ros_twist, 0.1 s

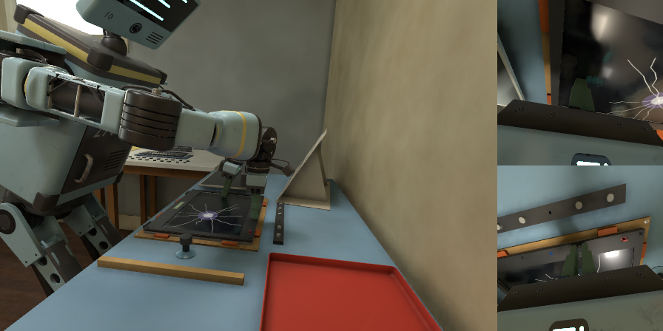R 557 -58 37, -1 0 -100, 1 -100 0, 8. L 425 132 24, -25 0 -97, 0 -100 0, 0. Base. Camera 624 -767 311, -13 97 -19, 99 14 5

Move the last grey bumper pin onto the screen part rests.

right_twist: {linear: {x: 0.064, y: 0.035, z: 0.041}, angular: {x: 0.00, y: 0.00, z: 0.00}}
right_gripper: {position: 0.000}
left_twist: {linear: {x: 0.000, y: 0.000, z: 0.000}, angular: {x: 0.00, y: 0.00, z: 0.00}}
left_gripper: {position: 0.000}
cmd_vel: {linear: {x: 0.000, y: 0.000}, angular: {z: 0.00}}
